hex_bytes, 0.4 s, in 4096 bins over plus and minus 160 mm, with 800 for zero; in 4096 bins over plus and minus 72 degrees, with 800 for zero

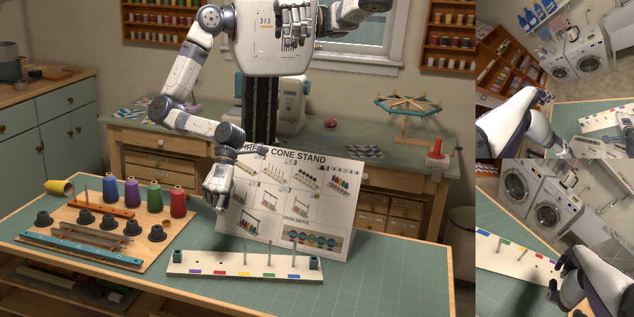R -28 694 1196, 0 100 -2, -28 -2 -96, 9, tips 17 30 106, 18 64 108, 6 43 74, -10 40 66, -21 39 60. L 119 205 1220, 0 100 0, -17 0 99, 96, tips 15 12 123, 21 -106 124, 4 -106 125, -13 -107 122, -28 -104 102. Base. Camera 840, 1 40 92, 100 -2 0

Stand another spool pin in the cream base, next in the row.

3567247507FA7F6933E91800800800800800800800800800800800800800800800800800800800800800000800800800800800800800800800800800800800800800800800800
